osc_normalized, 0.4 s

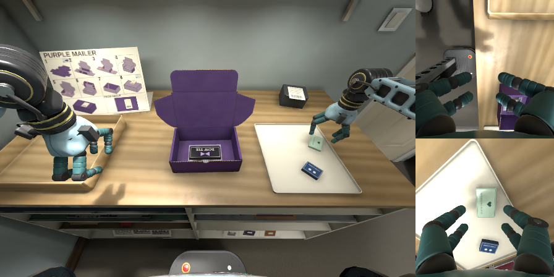R 540 -463 76, 0 0 -100, -56 -83 0, 63, tips 19 -40 131, 19 39 131, -19 39 131, -19 -39 131. L 329 268 192, 0 0 -100, 100 0 0, 36, tips 19 26 111, 19 -26 111, -19 -26 111, -19 26 111. Base. Head 0 49. Camera 131 0 511, 66 0 -75, 0 -100 0

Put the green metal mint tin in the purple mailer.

[0.008, -0.001, -0.207, 0.000, 0.000, 0.000, -0.13, 0.000, 0.000, 0.000, 0.000, 0.000, 0.000, 0.000, 0.000, 0.000, 0.000, 0.000, 0.000, 0.000, 0.000, 0.000, 0.000, 0.000, 0.000, 0.35, 0.000, 0.000, 0.000, 0.000, 0.000, 0.000, 0.000, 0.000, 0.000, 0.000, 0.000, 0.000, 0.000, 0.000, 0.000, 0.000, 0.000]
